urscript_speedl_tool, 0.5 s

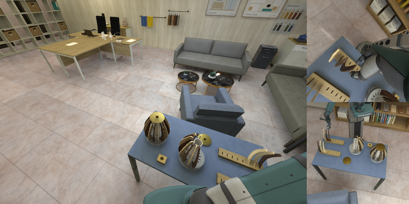R 656 758 171, 24 80 55, -32 60 -73, 17, tips 15 25 124, 15 69 125, 6 43 74. Base. Camera 1820, 0 66 75, 100 0 0

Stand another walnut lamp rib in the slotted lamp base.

speedl(in_tool([0.006, 0.007, 0.036, 0.00, 0.02, 0.03]), a=5)
rq_move(212)
set_thumb([0.000, 0.000, 0.000])
set_index([0.000, 0.000, 0.000])
set_middle([0.000, 0.000, 0.000])
set_base([0.000, 0.000, 0.000])
